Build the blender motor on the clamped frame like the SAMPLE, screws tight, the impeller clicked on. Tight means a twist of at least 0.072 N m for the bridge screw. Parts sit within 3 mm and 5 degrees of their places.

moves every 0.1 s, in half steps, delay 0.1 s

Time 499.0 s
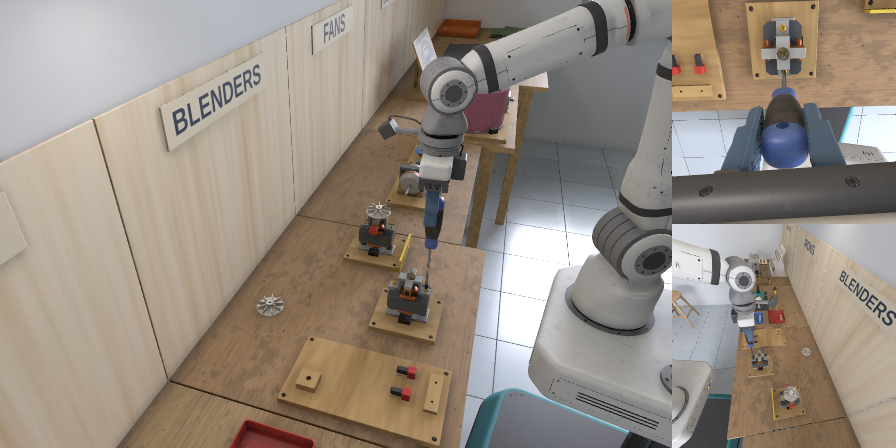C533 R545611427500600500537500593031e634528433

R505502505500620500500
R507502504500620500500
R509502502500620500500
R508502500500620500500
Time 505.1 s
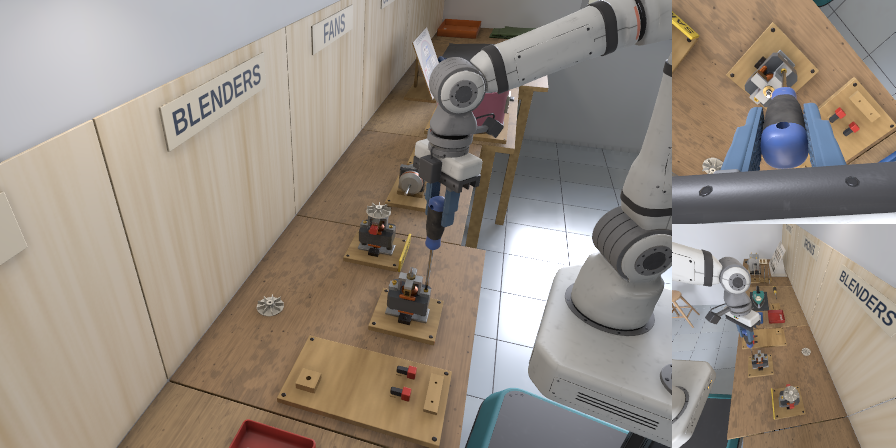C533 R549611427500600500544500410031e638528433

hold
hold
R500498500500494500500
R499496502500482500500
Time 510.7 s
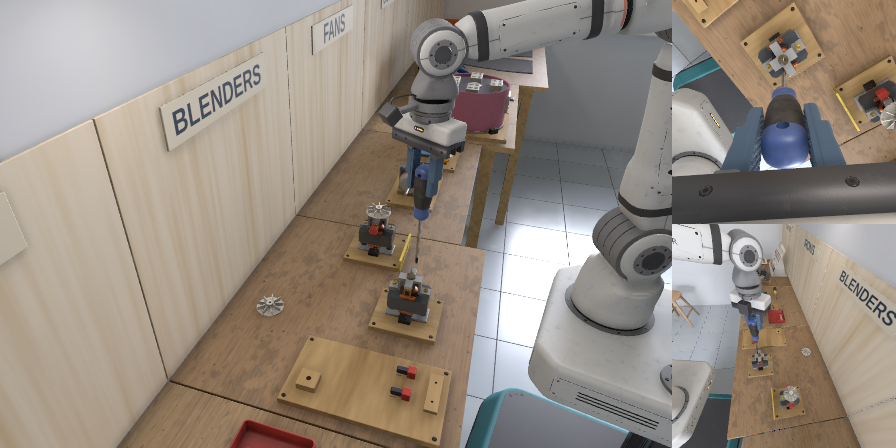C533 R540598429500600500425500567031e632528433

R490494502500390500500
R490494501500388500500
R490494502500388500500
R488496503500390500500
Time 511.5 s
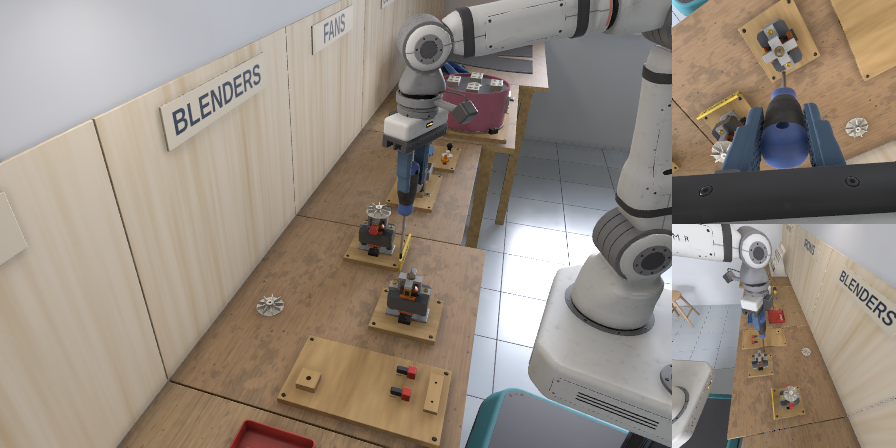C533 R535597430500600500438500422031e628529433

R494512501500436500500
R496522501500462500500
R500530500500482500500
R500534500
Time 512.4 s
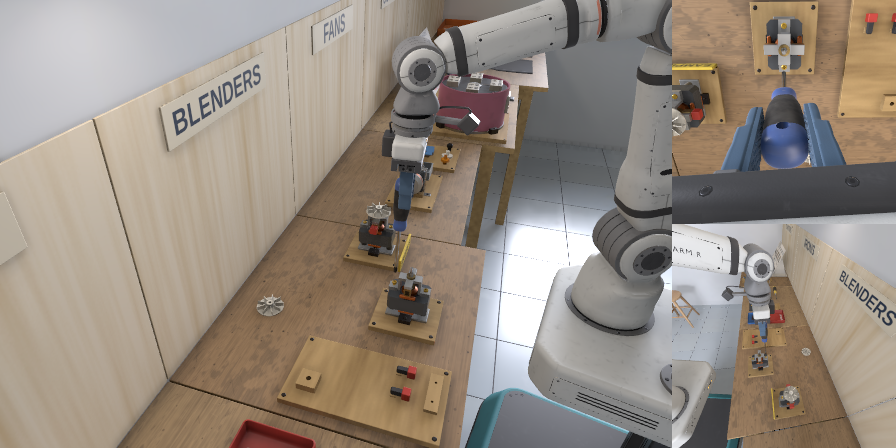C533 R534604430500600500476500403031e625529433

R499520496500546500500
R497522497500550500500
R498518499500540500500
R500514500500524500500
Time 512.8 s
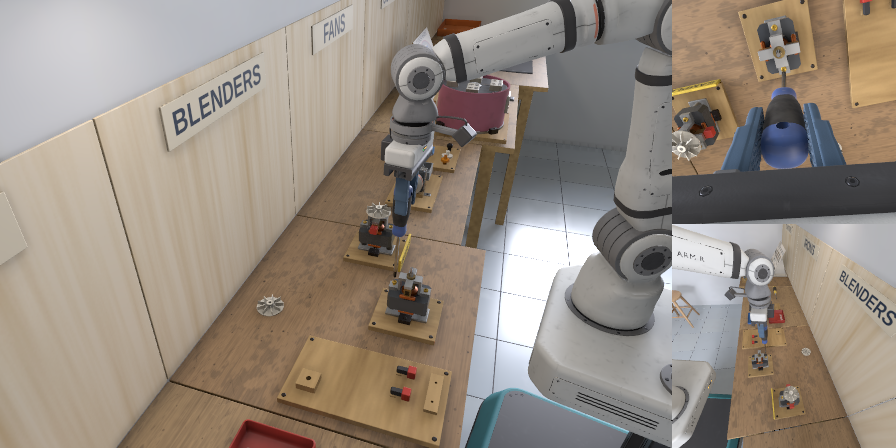C533 R534608430500600500452500412031e624529433

R500510498500516500500
R497506497500546500500
R495504497500586500500
R493504498500608502500
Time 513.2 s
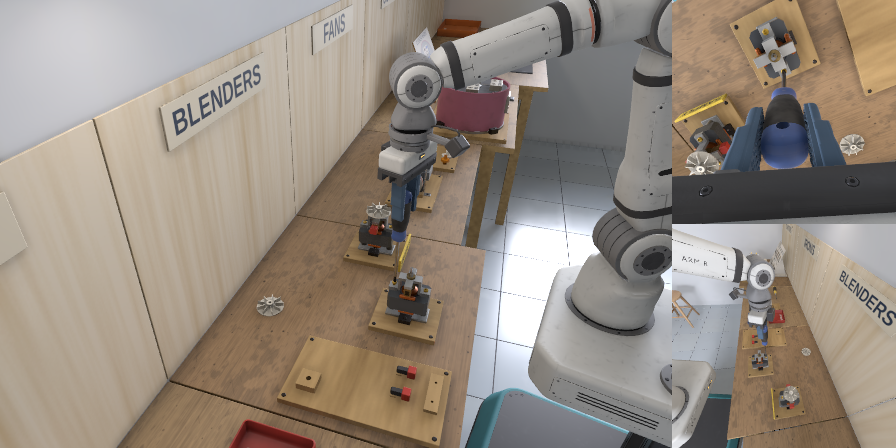C533 R533610429500600500432500426031e623529433

R493504498500612502500
R492504500500612500500
R492504502500612500500
R493504504500612500500
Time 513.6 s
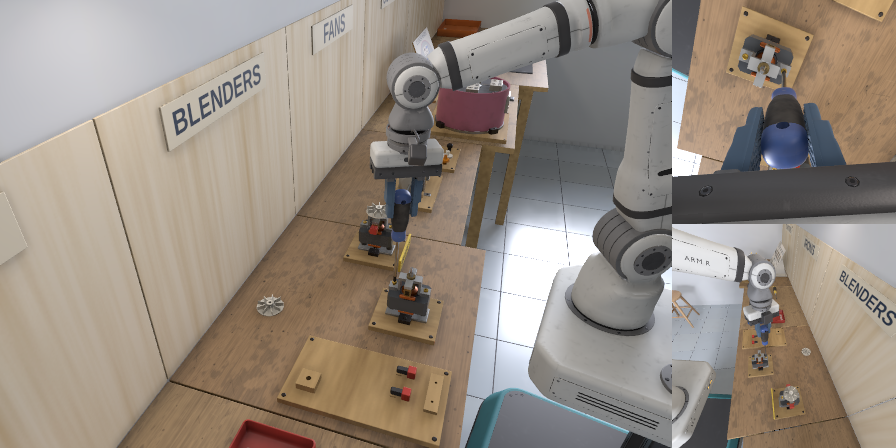C533 R532610429500600500400500498031e622530432

R493504504500612500500
R493502506500612500500
R496502507500612500500
R498502507500612502500
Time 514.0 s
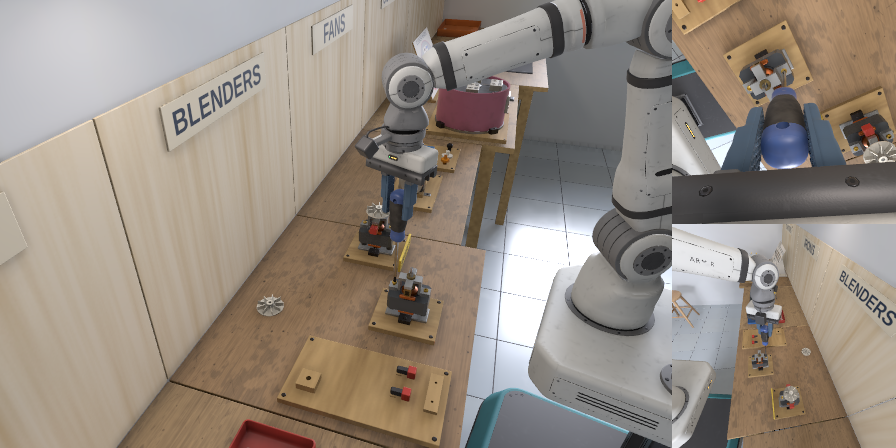C533 R530610430500600500431500573031e620530433

R500502506502612500500
R500502508502612500500
R502502508500612500500
R504502507500612500500
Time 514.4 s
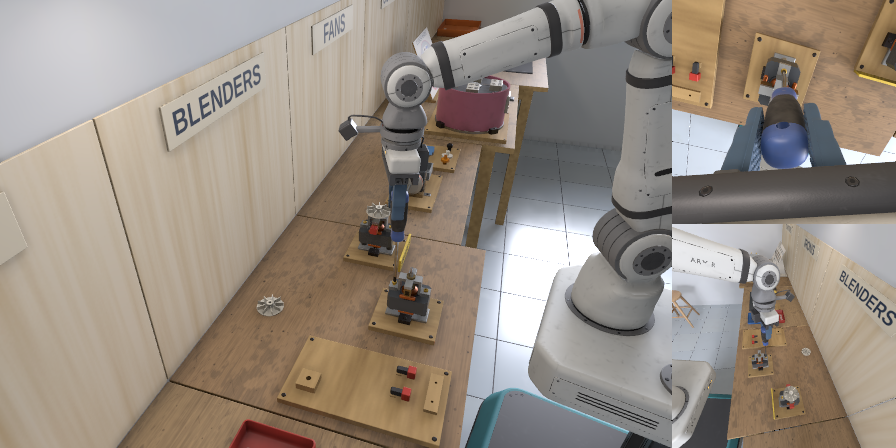C533 R530610431500600500507500600031e620530433

R504502507500612500500
R505502505500612500500
R507502504500612500500
R509502502500612500500
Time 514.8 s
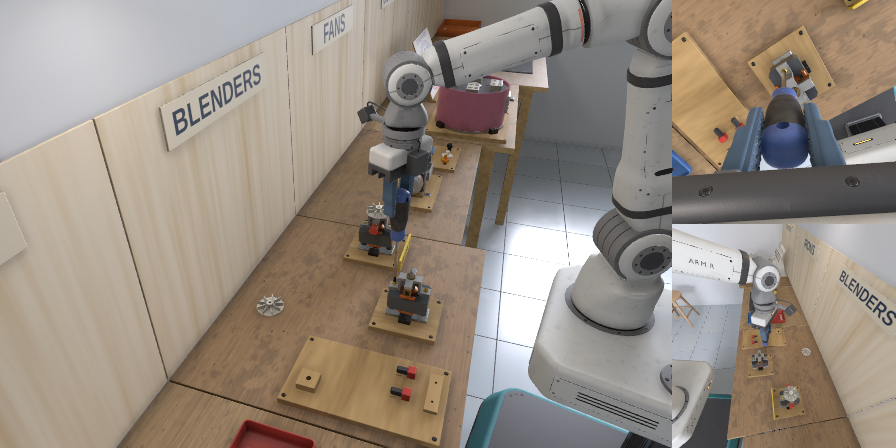C533 R531610433500600500578500562031e621530433

R508502500500614500500
R508502498500612500500
R508502498500612500500
R507502496500612500500
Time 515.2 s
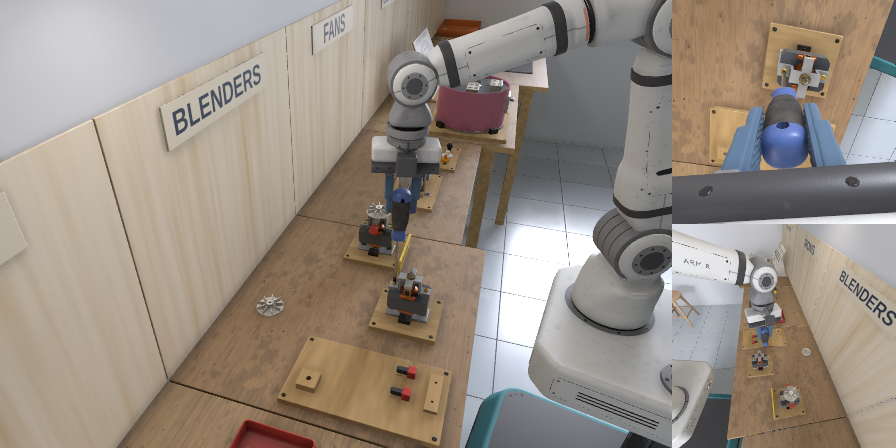C533 R533610433500600500599500484031e623530433

R507502494500612500500
R504502493500612500500
R502502493500604500500
R501502496500566500500
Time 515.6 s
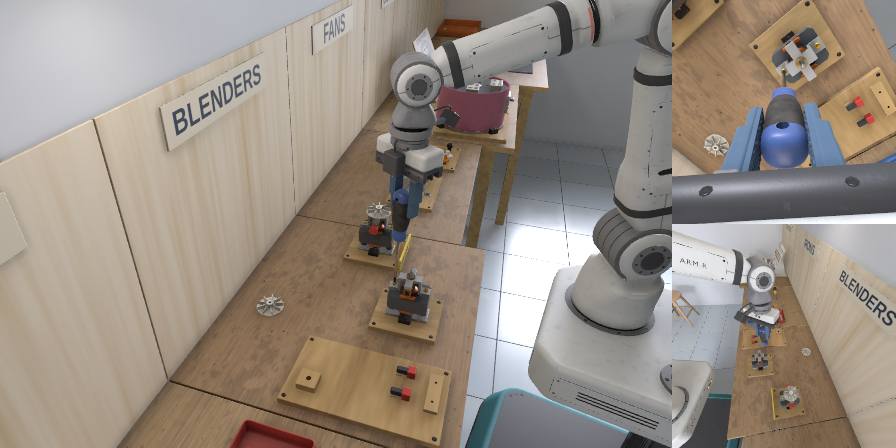C533 R534610432500600500555500416031e624529433

R501502498500526500500
hold
hold
R500498500500492500500
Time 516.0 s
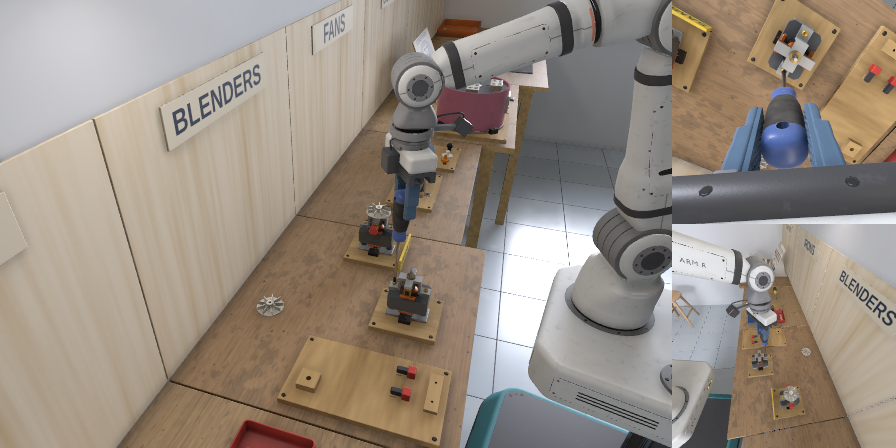C533 R534610431500600500527500404031e624529433

R500496502500480500500
R499494504500442500500
R498496507500404500500
R496500507500386500500
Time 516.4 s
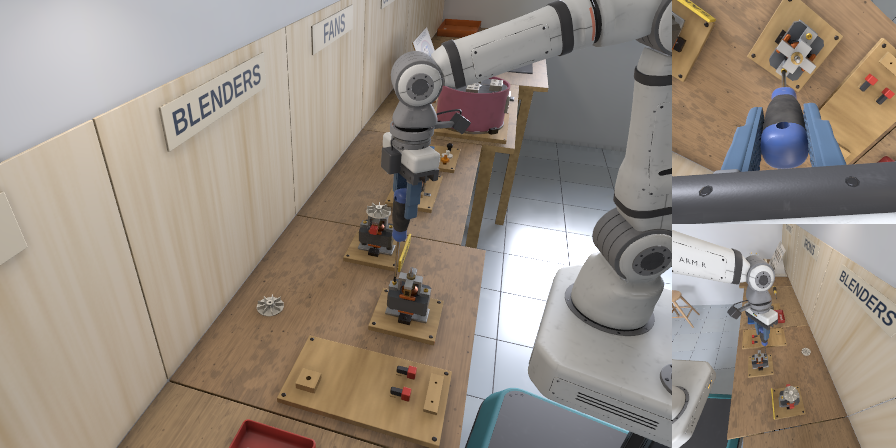C533 R534610432500600500546500411031e624529433

R493500506500382500500
R493498504500382498500
R492498502500382498500
R492500500498382500500
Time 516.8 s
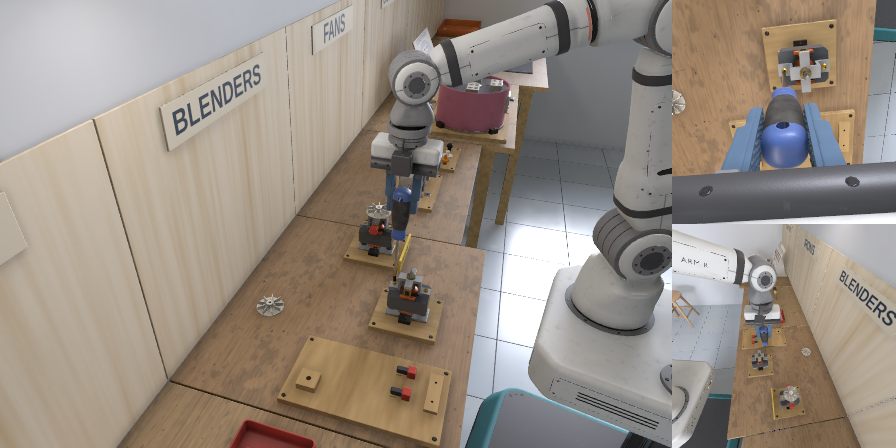C533 R533610433500600500597500477031e623530433

R492500500498380500500
R493500498500380500500
R493500496500382500500
R494498493500382500500
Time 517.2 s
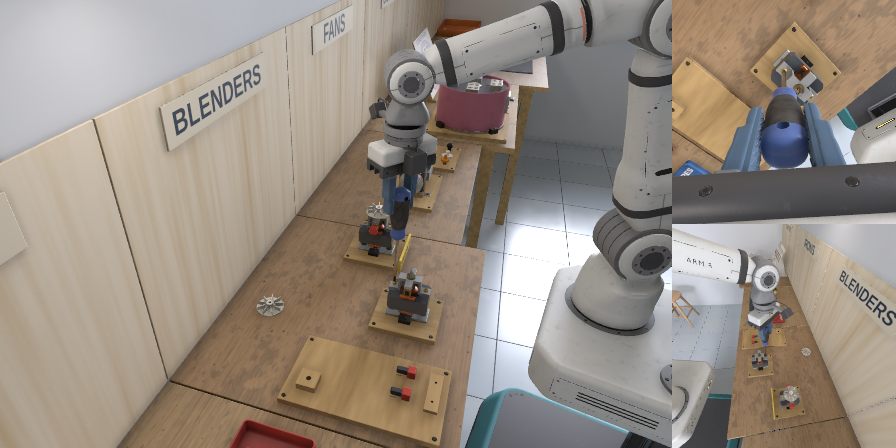C533 R531610433500600500580500560031e621530433

R496498493500382500500
R498500492500382500500
R498500492500380500500
R500498492500380500500
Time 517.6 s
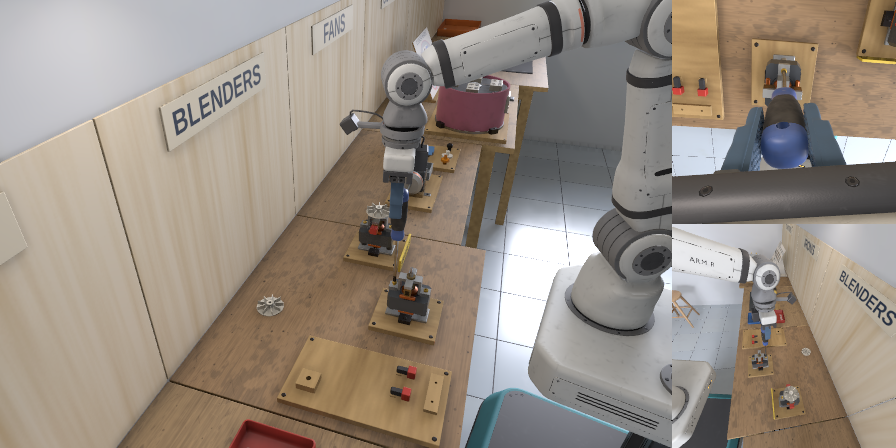C533 R530610431500600500505500600031e620530433

R502498491500382500500
R506498492500382500500
R507500494500382500500
R507500496500382500500
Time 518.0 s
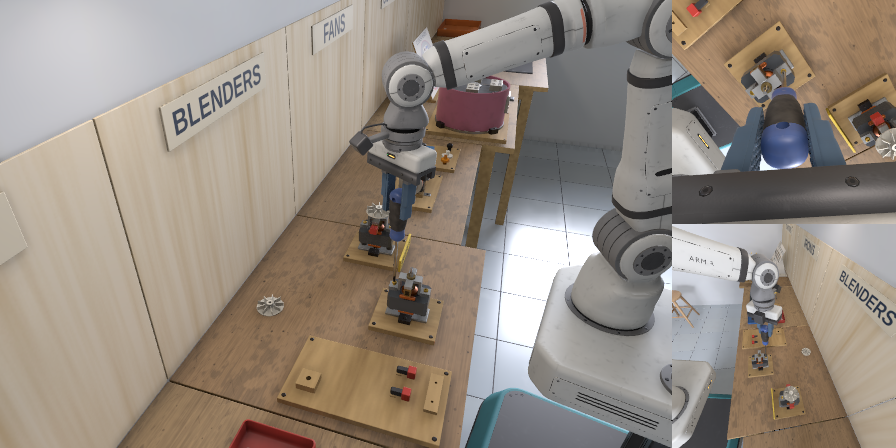C533 R530610430500600500426500567031e621530433

R508500498500380498500
R508502500500380498500
R508506500500398500500
R502504500500480500500
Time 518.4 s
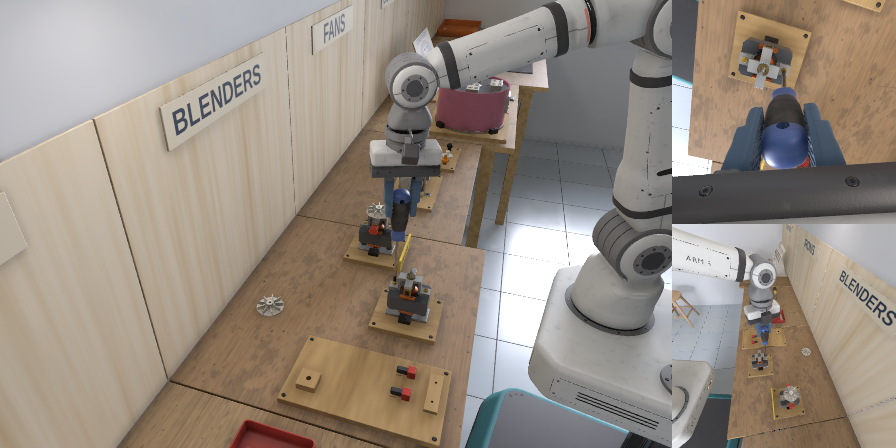C533 R532610429500600500401500486031e622530432

R496502499500568500500
R492502500500610500500
R492502502500620500500
R493502504500622500500
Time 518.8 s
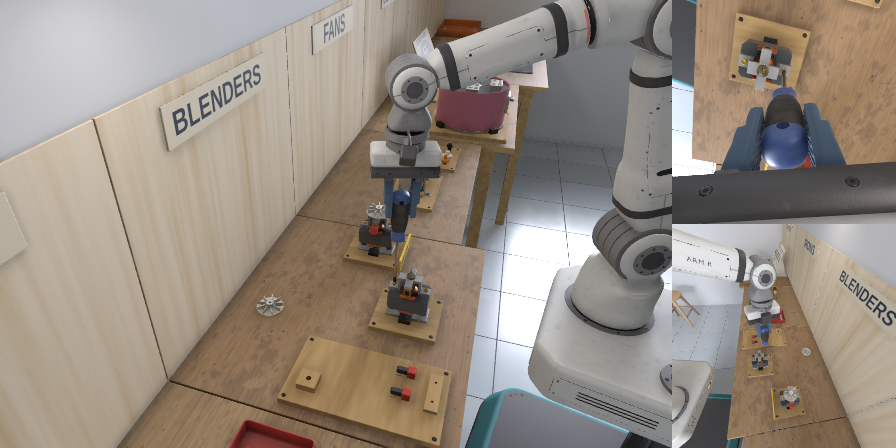C533 R532610429500600500401500511031e622530432

R493502506500620500500
R496502507500620500500
R496502507500622500500
R498502509500622500500
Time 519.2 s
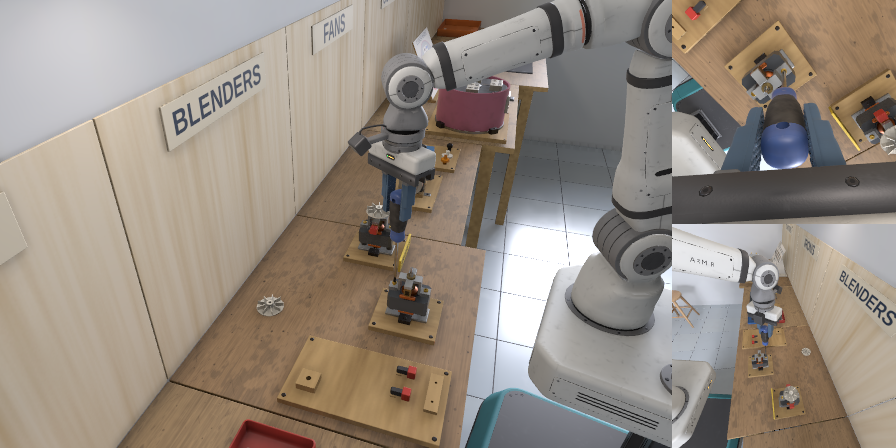C533 R530610430500600500446500584031e620530433

R500502508500620500500
R502502508502620500500
R504502507502620500500
R506502507500620500500
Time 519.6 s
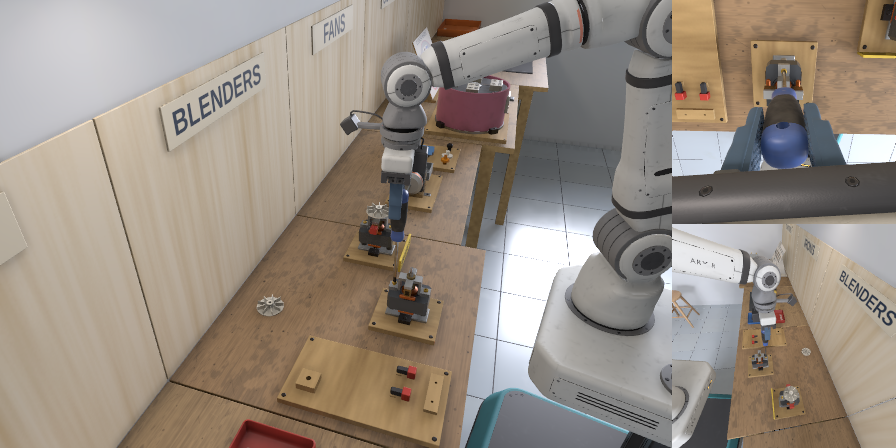C533 R530610432500600500532500595031e620530433

R508502506500620502500
R509502502500620500500
R509502502500620500500
R508502500500620500500
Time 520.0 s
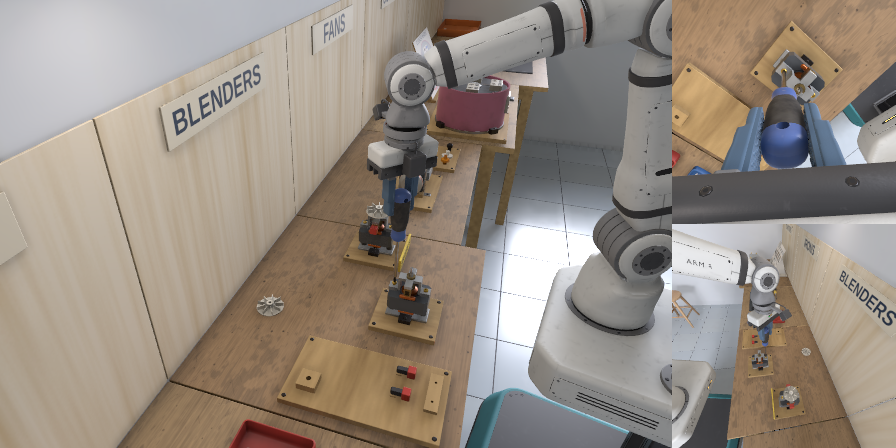C533 R532610433500600500594500535031e622530433

R508502498500620500500
R507502496502620500500
R507502494500620500500
R504502493500620500500
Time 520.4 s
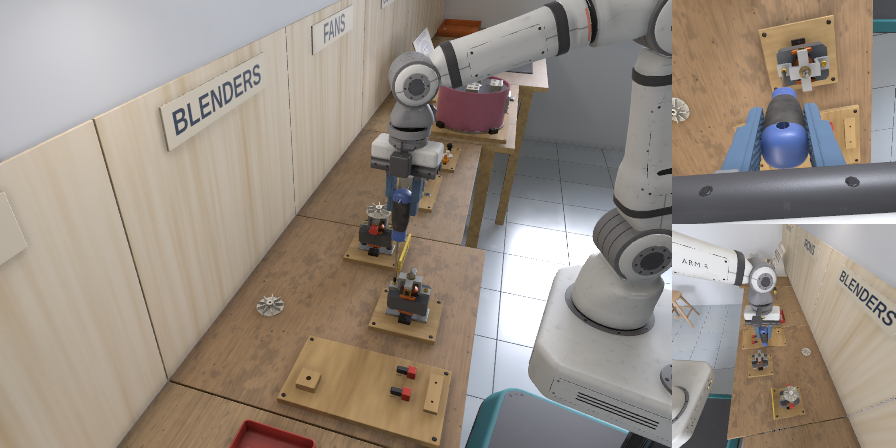C533 R533610433500600500586500449031e623529433

R502502493500612500500
R501502496500572500500
R501502498
hold
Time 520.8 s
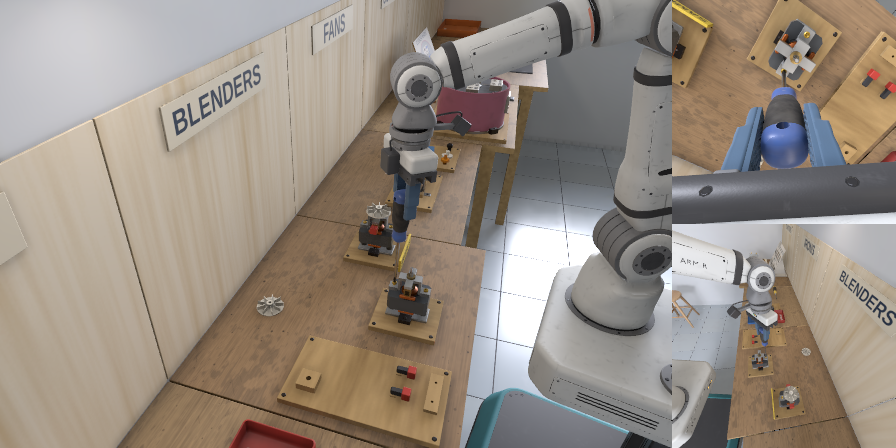C533 R534610431500600500529500404031e624529433

hold
R500498500500494500500
R500496502500482500500
R499494504500442500500
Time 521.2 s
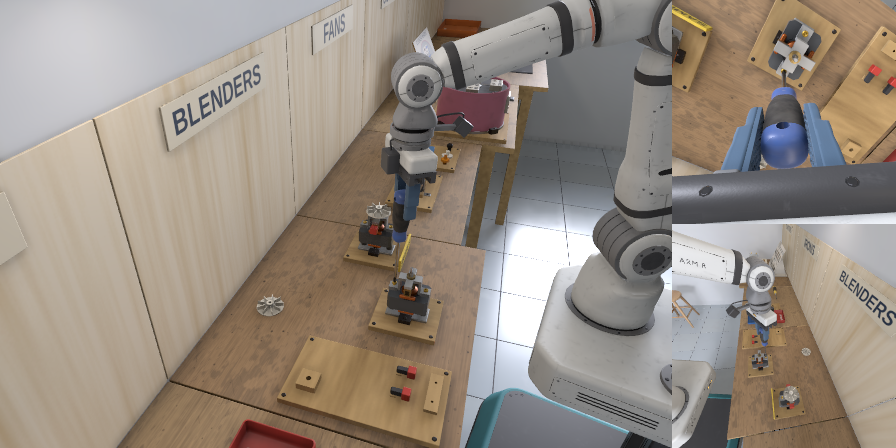C533 R534610431500600500528500404031e624529433

R497496505500404500500
R495498505500384500500
R493500506500382500500
R493500506500382500500
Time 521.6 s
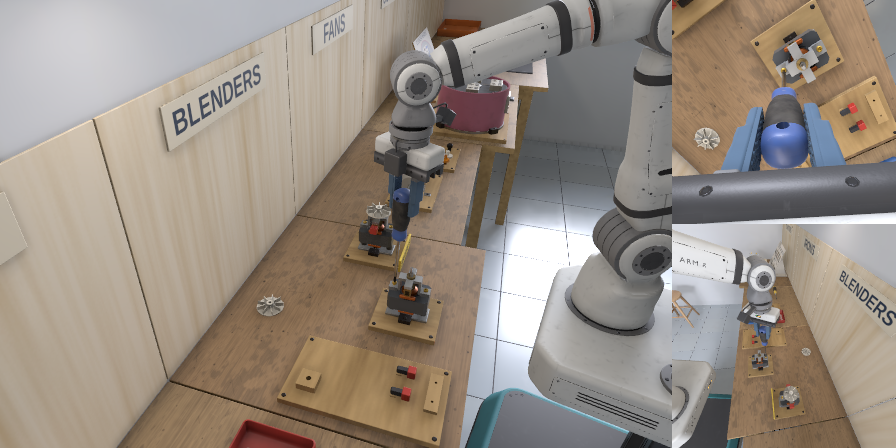C533 R533610432500600500578500438031e624529433

R493500504500382498500
R492498500500380498500
R491498498500380500500
R493500498498382500500
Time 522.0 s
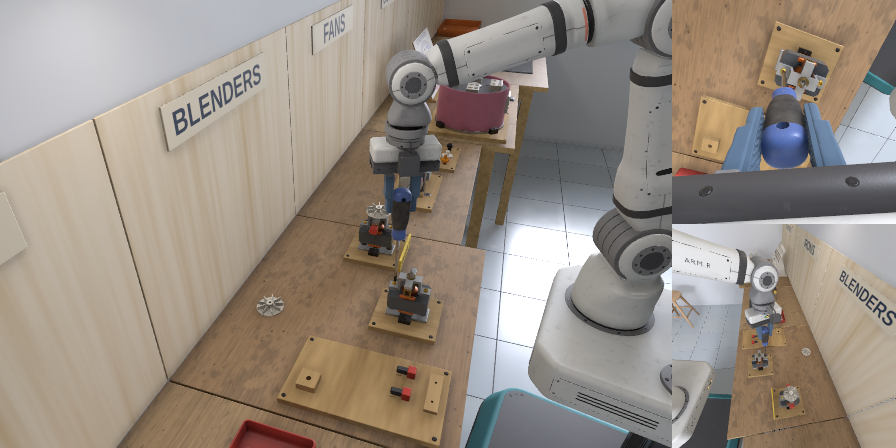C533 R532610433500600500598500520031e622530433

R493500496498382500500
R494500493500382500500
R496498493500380500500
R498498492500380500500
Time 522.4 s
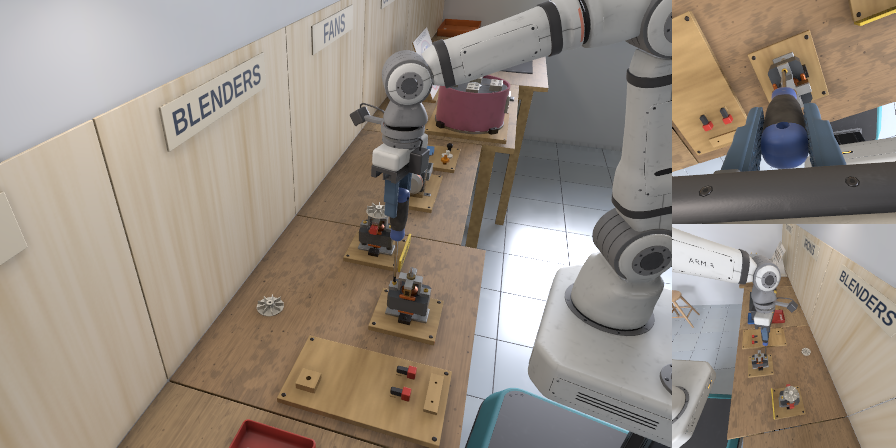C533 R530610432500600500547500588031e621530433

R498500492500382500500
R500500492500382500500
R502498493500382500500
R504498493500382500500
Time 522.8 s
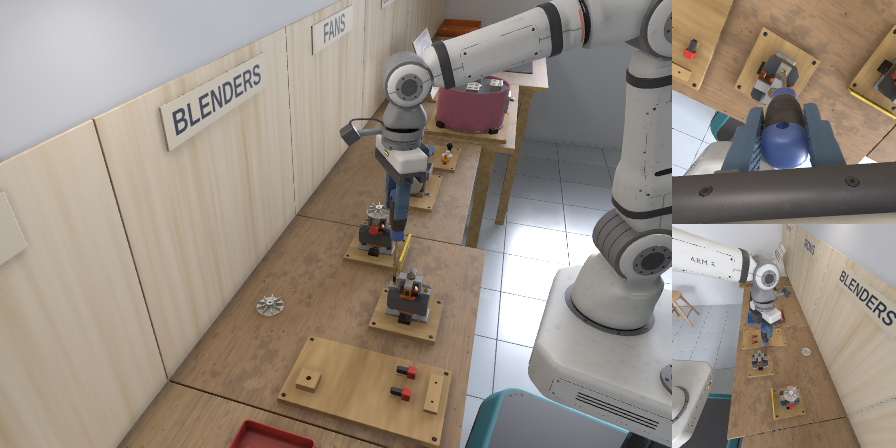C533 R530610430500600500462500592031e620530433

R506500492500380500500
R507500496500380500500
R510500498500382500500
R510502499500382500500
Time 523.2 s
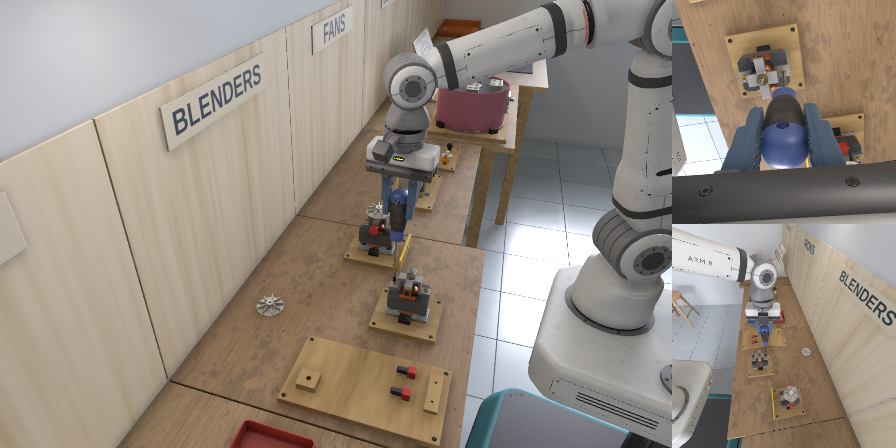C533 R531610429500600500404500529031e621530432

R508504500500398500500
R500504500500480500500
R494502500500568500500
R492502500500610500500
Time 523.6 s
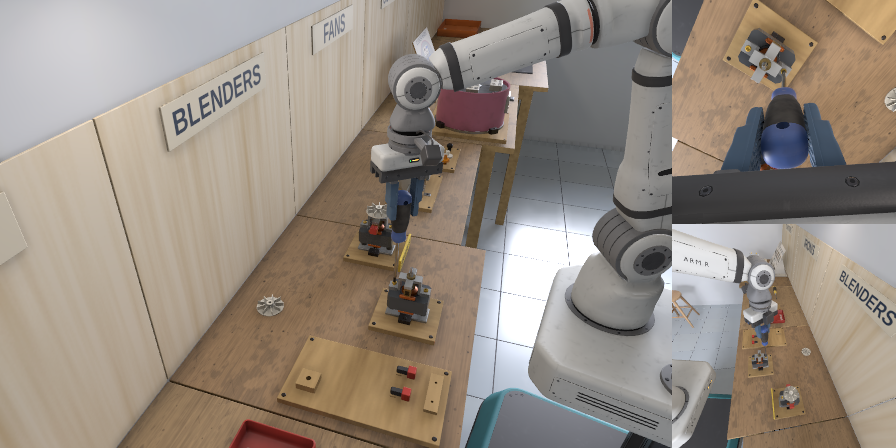C533 R532610429500600500404500472031e622530432

R492502502500620500500
R493502504500622500500
R493502506500622500500
R496502507500622500500
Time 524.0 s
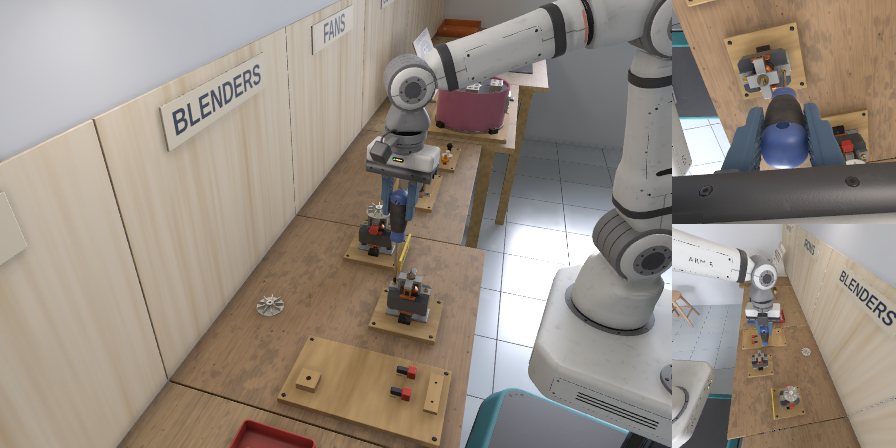C533 R531610429500600500415500553031e621530433

R496502509500622500500
R498502509500620500500
R500502508502620500500
R502502508502622500500
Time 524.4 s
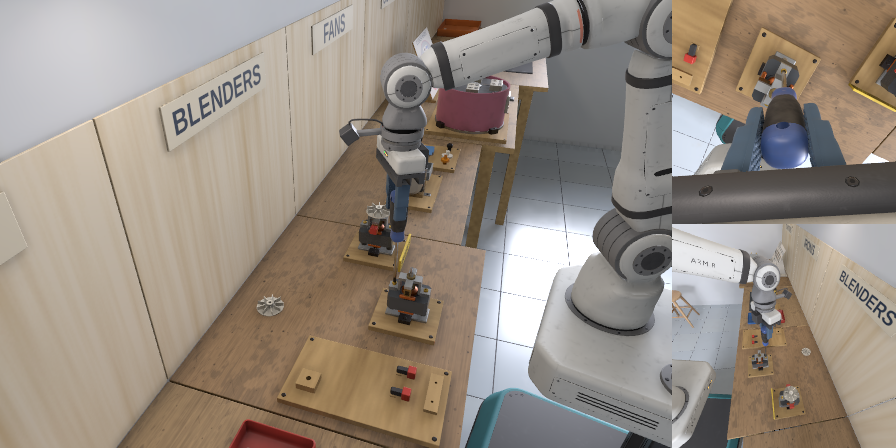C533 R530611431500600500488500599031e620530433

R504502507500620500500
R506502507500620502500
R507502504500620500500
R507502502500620500500
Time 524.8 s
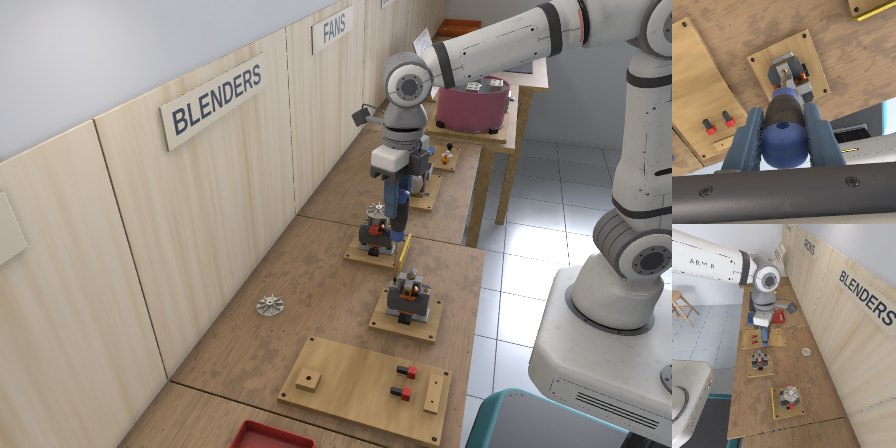C533 R531611433500600500569500572031e621530433

R509502502500620500500
R508502500500620500500
R508502498500620500500
R507502496500620500500
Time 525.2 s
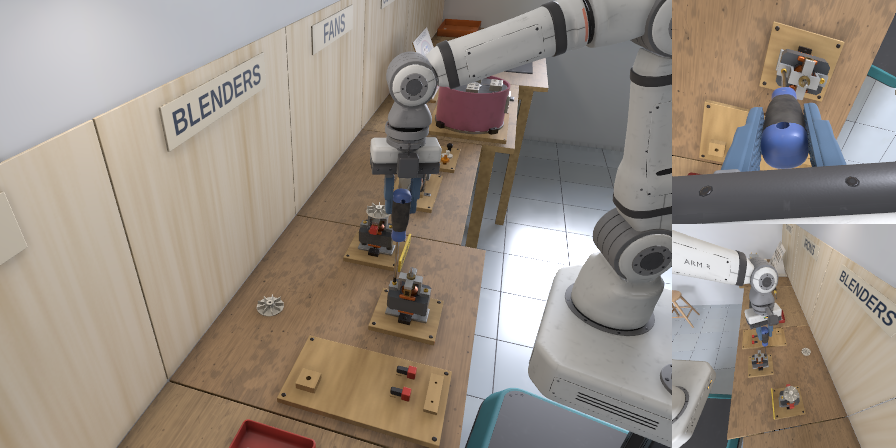C533 R532611433500600500600500491031e622530433

R507502494500620500500
R504502493500620500500
R504502493500612500500
R503502495500572500500
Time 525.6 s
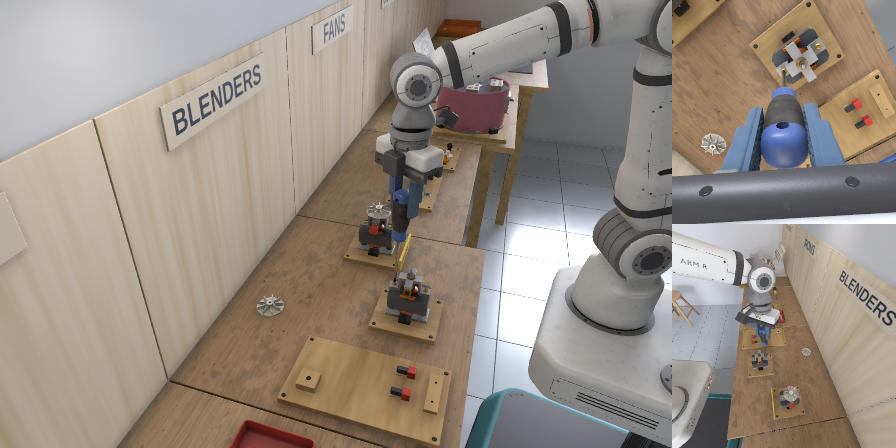C533 R534611432500600500556500417031e623529433

hold
R500502498500504500500
hold
hold
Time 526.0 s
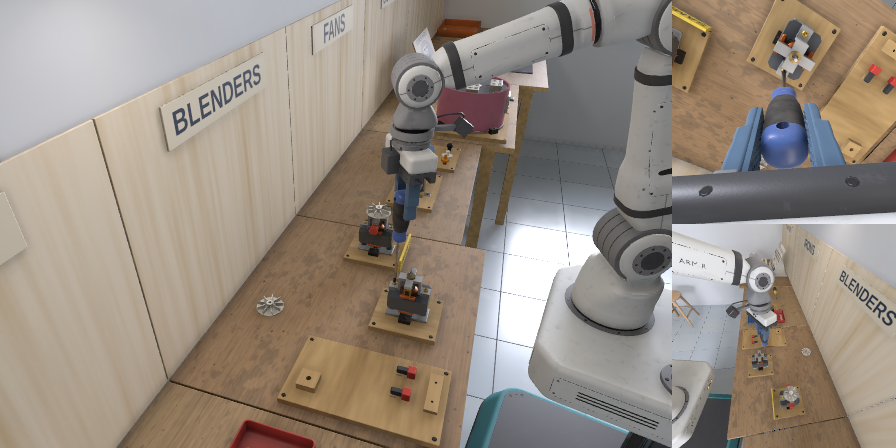C533 R534611431500600500527500404031e624529433

R500498500500494500500
R499496502500480500500
R499494504500442500500
R498496507500404500500
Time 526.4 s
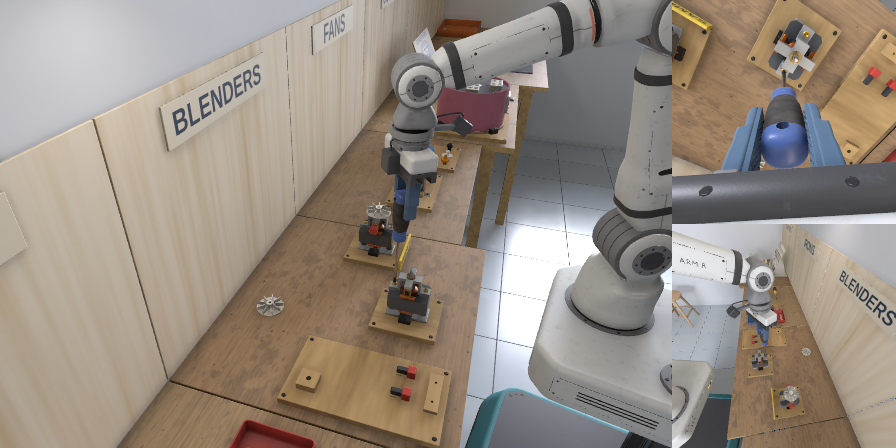C533 R534610431500600500533500406031e624529433

R495498505500384500500
R493500506500382500500
R493500504500382500500
R493500504500382500500
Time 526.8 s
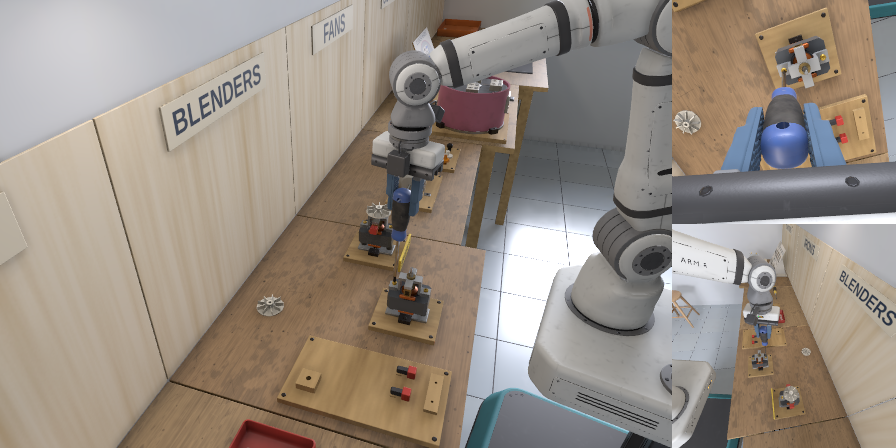C533 R533610433500600500590500456031e623529433

R492498500500380498500
R491498498500380498500
R493500496500382500500
R495500495500382500500
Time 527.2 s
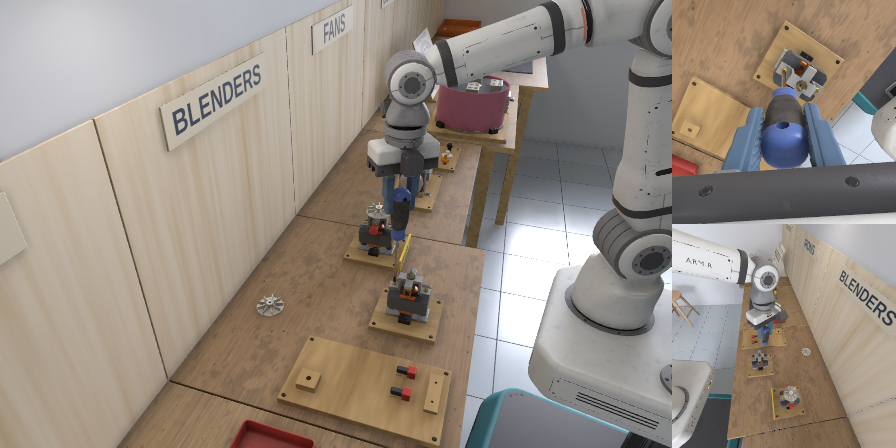C533 R531610433500600500591500541031e621530433

R495500495500382500500
R495500495500382500500
R498498492500380498500
R500498492500380500500
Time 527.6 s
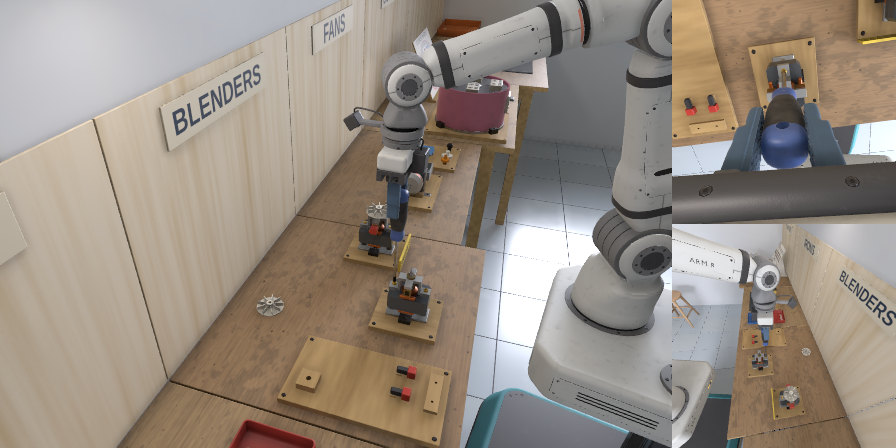C533 R530610432500600500527500596031e620530433

R500500492500382500500
R502498491500382500500
R504498493500382498500
R507500494500382498500
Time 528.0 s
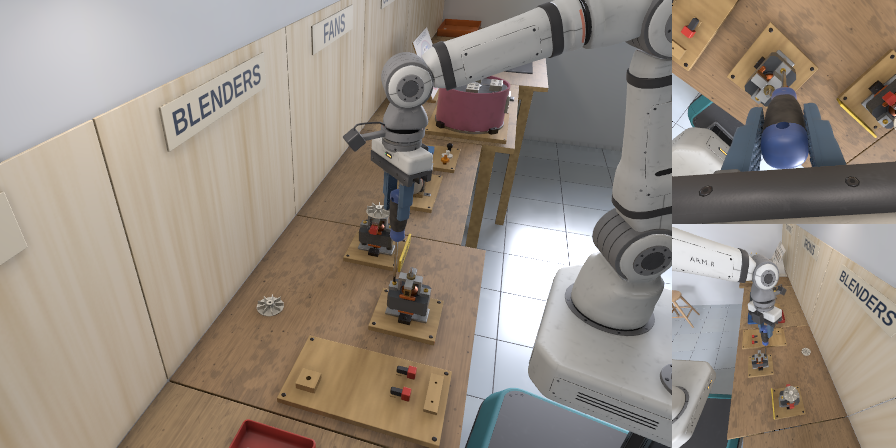C533 R530610430500600500443500582031e620530433

R507500496498380500500
R507500496498380500500
R508502500500382500500
R508506500500398500500
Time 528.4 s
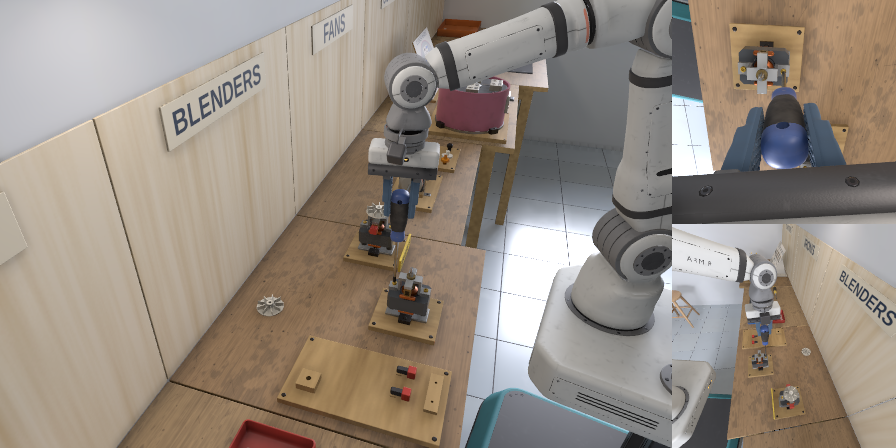C533 R532610429500600500400500508031e622530433

R502504500500478500500
R496502499500568500500
R492502500500612500500
R492502502500620500500
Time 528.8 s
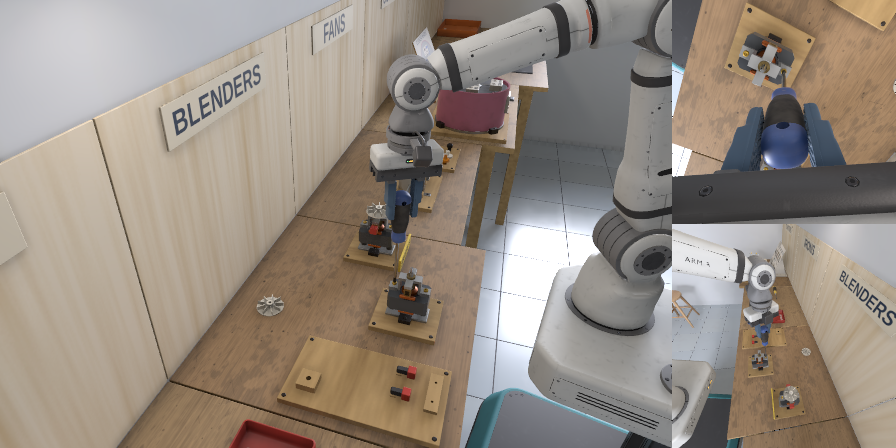C533 R532611429500600500401500490031e622530432

R493502506500620500500
R493502506500622500500
R496502507500622500500
R496502507500622500500
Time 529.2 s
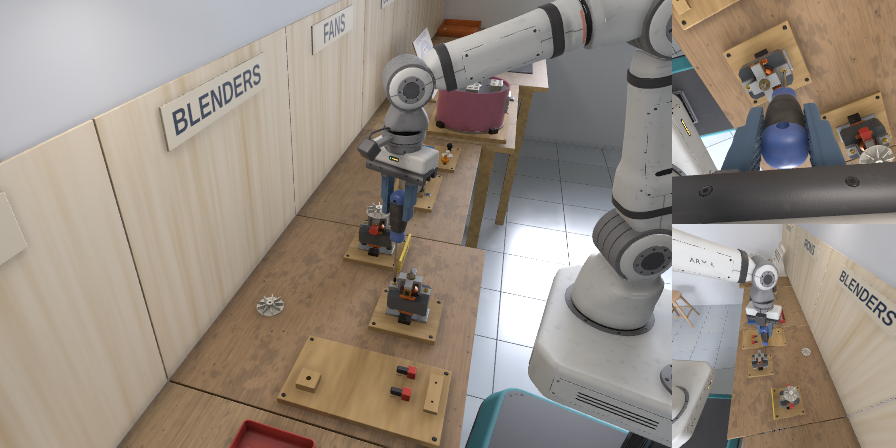C533 R530611430500600500429500570031e620530433

R498502509500620500500
R500502508500620500500
R502502508500622502500
R504502507502622500500
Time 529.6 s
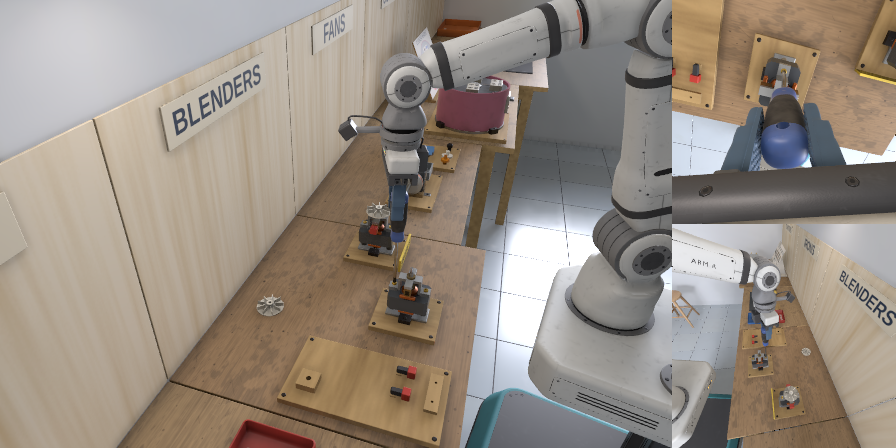C533 R530611432500600500510500600031e620530433

R506502507500620500500
R507502504500620500500
R509502504500620502500
R509502502500620500500
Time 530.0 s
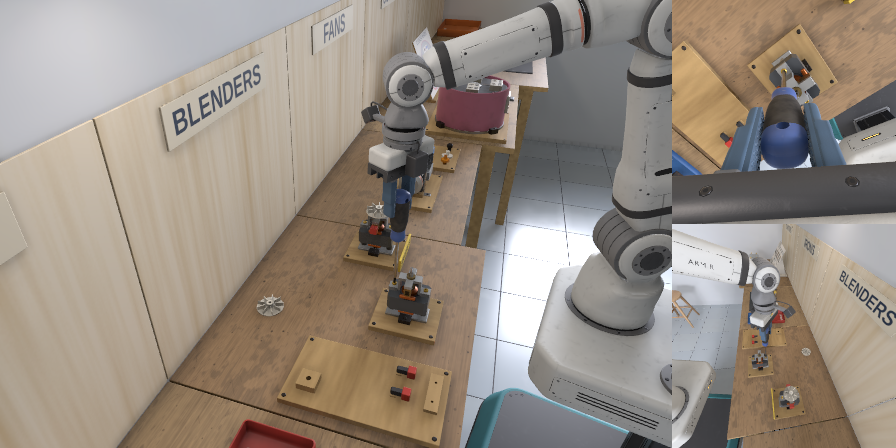C533 R531611433500600500584500555031e621530433

R508502500500620500500
R508502498500620500500
R507502496500620500500
R505502495500620500500
